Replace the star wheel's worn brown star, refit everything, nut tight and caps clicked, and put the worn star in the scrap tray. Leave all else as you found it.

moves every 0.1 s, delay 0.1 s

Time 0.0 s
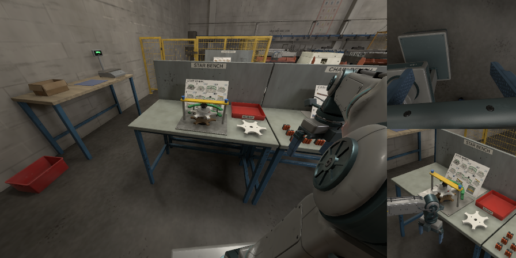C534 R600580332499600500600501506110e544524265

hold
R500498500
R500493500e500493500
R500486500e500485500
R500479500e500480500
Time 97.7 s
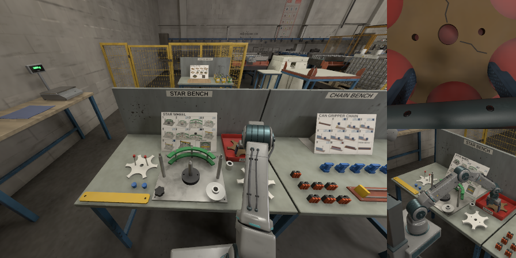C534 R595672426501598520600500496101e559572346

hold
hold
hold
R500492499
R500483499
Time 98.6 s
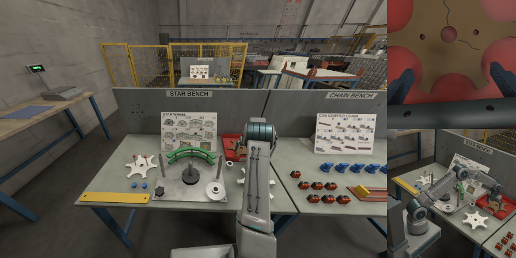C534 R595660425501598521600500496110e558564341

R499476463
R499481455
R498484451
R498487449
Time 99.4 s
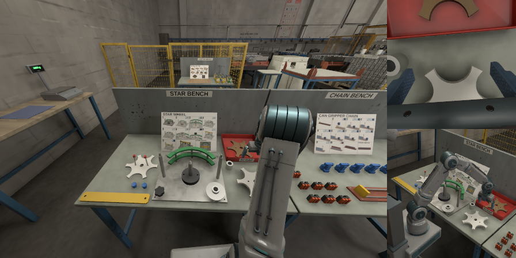C534 R593645384501598521600500496110e554537311

R499493448
R499493448
R498496449
R498499452
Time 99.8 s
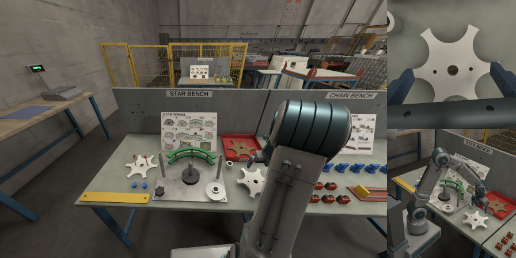C534 R592642364501598521600500495110e551529295

R499503464
R500506478
R500506490
R500502497
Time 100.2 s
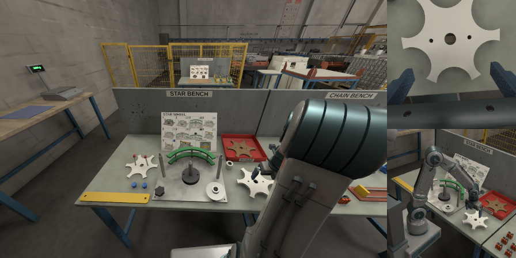C534 R592644351501598521600500495110e549527289

hold
R500500500
R500502500
R500510501
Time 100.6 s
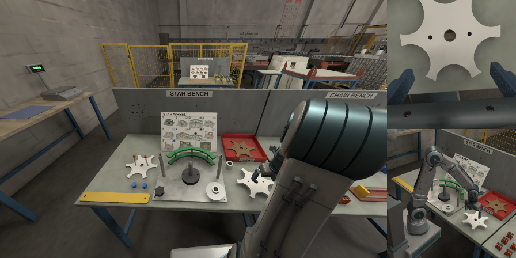C534 R592645351501598521600500495110e550527289

R499521501
R499536502
R500546501
R500542500
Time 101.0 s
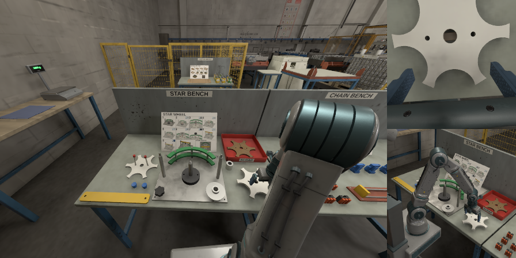C534 R592658351501598520600500495110e556531299

R500531500
R500520500
R500514500
R500507499
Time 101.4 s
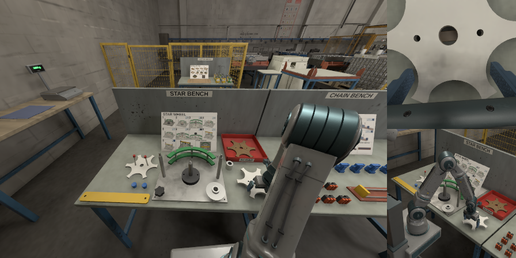C534 R591669351501598520600500495110e562536305

hold
hold
hold
R500500501500500500480
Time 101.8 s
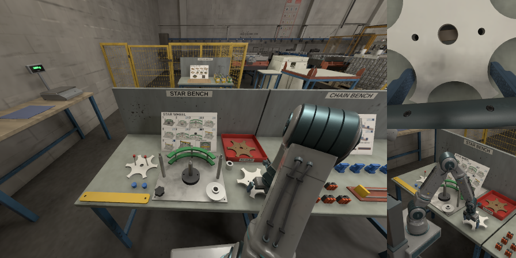C534 R592669351501598520600500495110e563536305

hold
hold
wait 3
R500490500
R500478499
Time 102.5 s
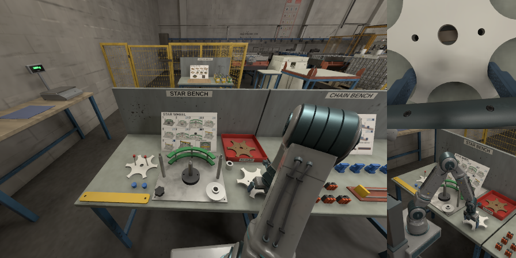C534 R591669351501598520600500495101e561535304

R499463500
R499454500
R497447501
R493445501
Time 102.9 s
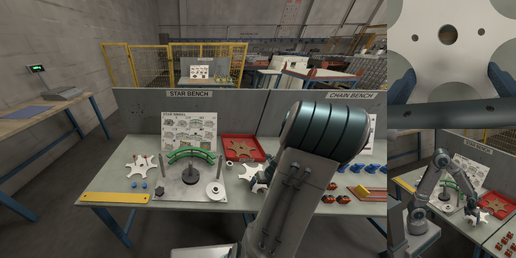C534 R591653351501598520600500495101e551528293

R487444501
R482446502
R474450503
R467454504
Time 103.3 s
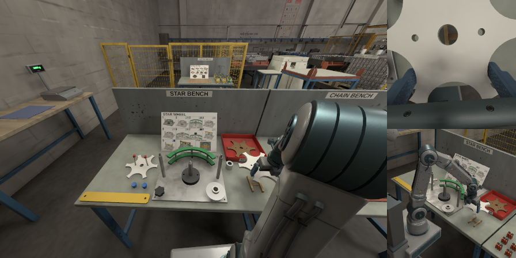C534 R585629352501598520600500495101e542524276

R460460505
R454466506
R449474507
R446481507
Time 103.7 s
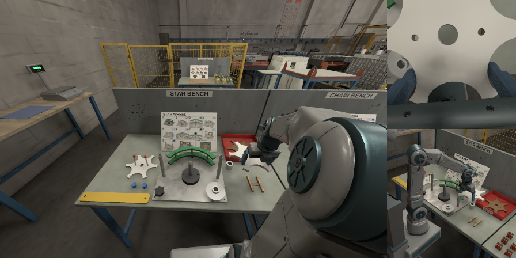C534 R564612354501598520600500495101e537523265

R444488507
R444492507501500500500
R443496507
R443499506
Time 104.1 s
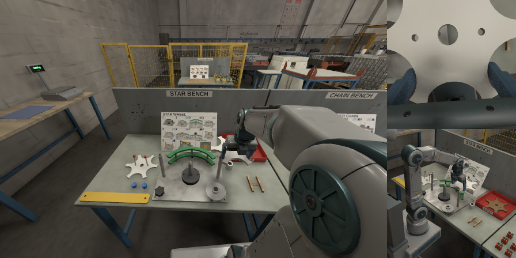C534 R540608357502598521600499495101e535523262

R443503507
R443506507
R444511507
R447517506
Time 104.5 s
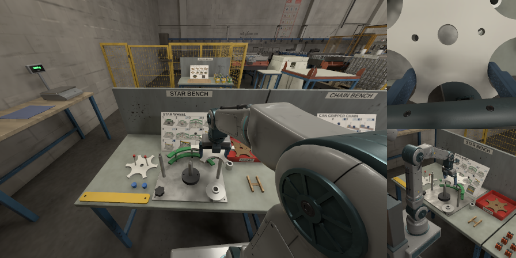C534 R516611360502598520600499495101e534523268

R452527505
R459535505
R473543503
R486546502
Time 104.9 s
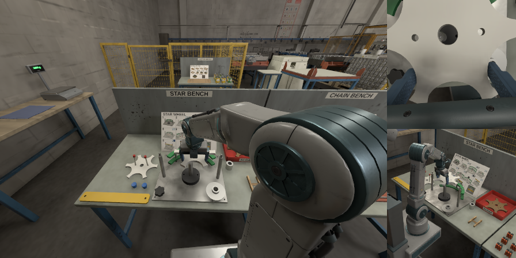C534 R500623362502598520600499495101e532525282

R495537500500500501500
R499522500
R501509499
R501502499
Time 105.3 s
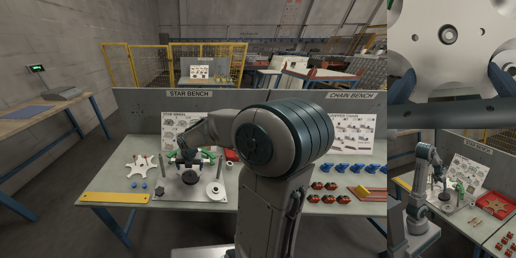C534 R497637363501598520600500495101e530526289

hold
hold
R500503500501500500500
R500508500
R500511500
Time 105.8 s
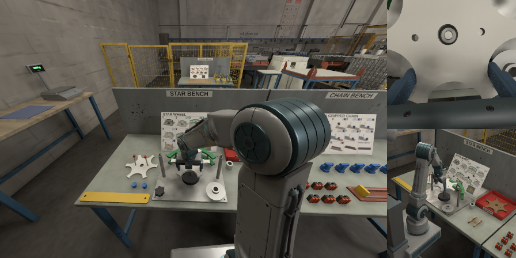C534 R497639362501598520600500495101e530527290

R500510500
R500506500
hold
hold
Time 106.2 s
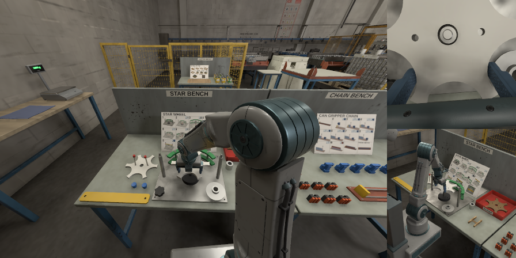C534 R497642362501598521600500495101e530527292

hold
R500509500
R500521500
R500533500
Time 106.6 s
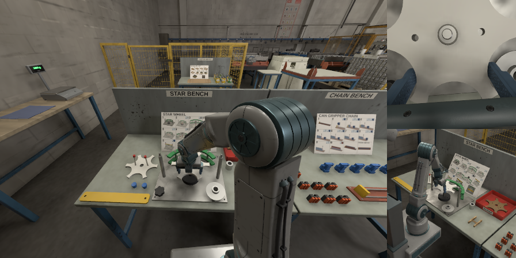C534 R497647362501598520600500495101e529528296

R500538500
R500537500
R500530500
R500519499
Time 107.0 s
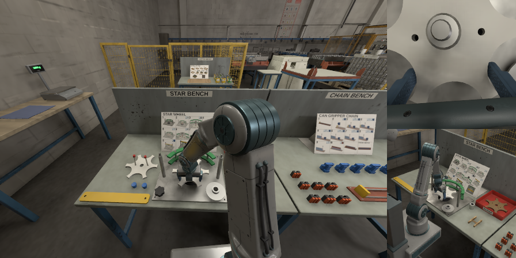C534 R498662362501598520600500495101e524533306

R500510499
R500504500
hold
hold
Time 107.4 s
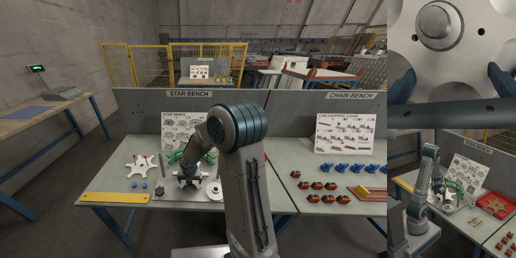C534 R497665362501598521600500495101e522534308

R500499500
hold
hold
hold
R500500500500500500510
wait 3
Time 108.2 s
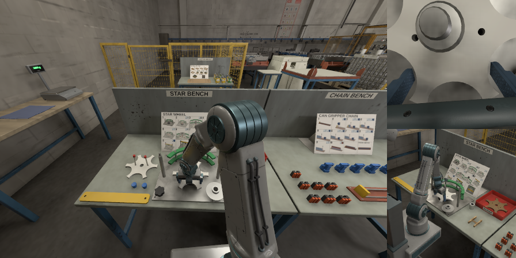C534 R497665362501598521600500495110e522534308

hold
hold
R500490500
R501478500
R502463500499500501500
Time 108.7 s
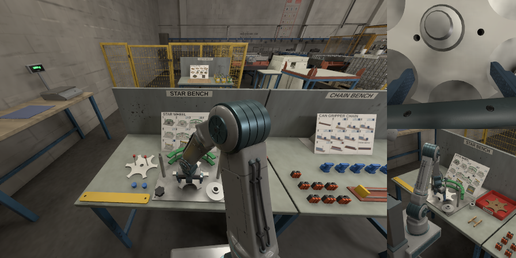C534 R498660362501598521600500495110e525533305

R502453501498500500460
R504446502497500500460
R506445502497500500461
R511445505497500500500
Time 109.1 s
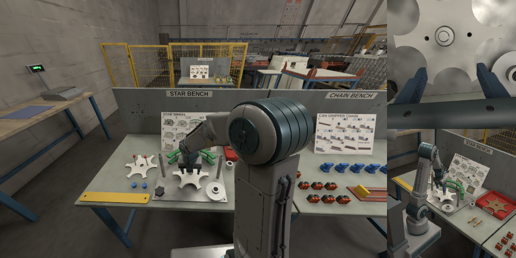C534 R499638363501598517600500495062e531527291

R516447508497500500500
R523452512497500500500
R531458516497500500500
R539470520497500500500
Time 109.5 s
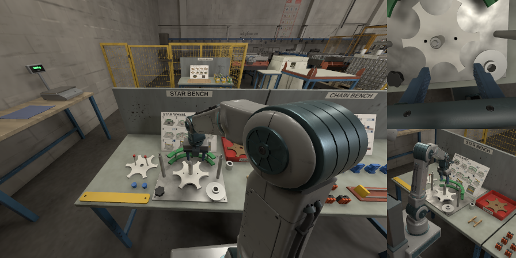C534 R508617368500599513600500495062e534525283

R545483524497500500500
R549498526497500500500
R550508526497500500500
R549516525498500499500
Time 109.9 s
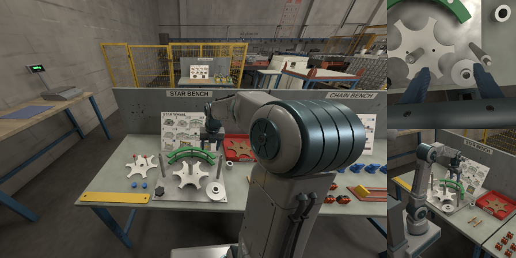C534 R528615378500600509600501496062e538527290

R547521524498500499500
R544526523498500500500
R542530522498501500500
R539535520497501500500
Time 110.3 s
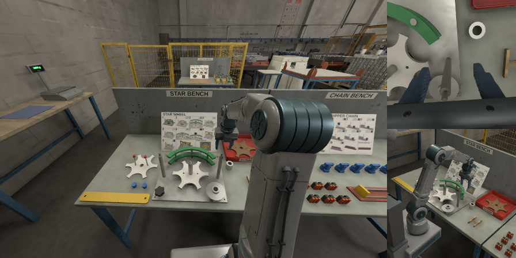C534 R548625388500600505600500495062e544532304

R535539518497500500500
R528545514498500500500
R520548510498500500500
R511540506
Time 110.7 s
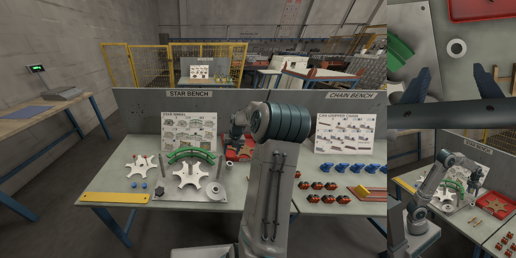C534 R561647394499600500600501495062e551540318

R505529503
R501514499500500499500
hold
hold
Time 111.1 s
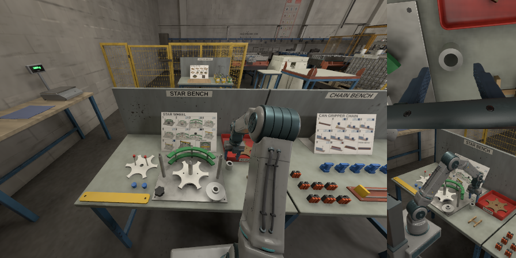C534 R561652394500600500600500495062e552543322

R500500500
R500502500
R500511500e506505504
R500520501e507508509
